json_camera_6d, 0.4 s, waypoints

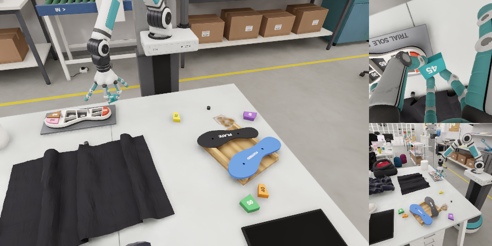R -365 -131 1129, 0 75 66, 60 53 -60, 34, tips 0 -22 147, 103 -33 136, 15 21 146, -16 22 147, -108 -35 134. Base. Camera 765, 2 -75 -66
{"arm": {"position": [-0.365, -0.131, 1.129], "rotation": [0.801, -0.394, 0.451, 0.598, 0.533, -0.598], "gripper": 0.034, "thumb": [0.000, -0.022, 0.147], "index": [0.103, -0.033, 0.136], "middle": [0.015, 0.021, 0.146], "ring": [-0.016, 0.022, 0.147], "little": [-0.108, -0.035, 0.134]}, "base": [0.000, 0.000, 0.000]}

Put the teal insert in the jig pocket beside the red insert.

{"arm": {"position": [-0.450, -0.117, 1.114], "rotation": [0.907, -0.266, 0.326, 0.420, 0.604, -0.677], "gripper": 0.020, "thumb": [0.000, -0.019, 0.145], "index": [0.103, -0.033, 0.136], "middle": [0.014, 0.020, 0.145], "ring": [-0.014, 0.019, 0.145], "little": [-0.108, -0.035, 0.133]}, "base": [0.000, 0.000, 0.000]}
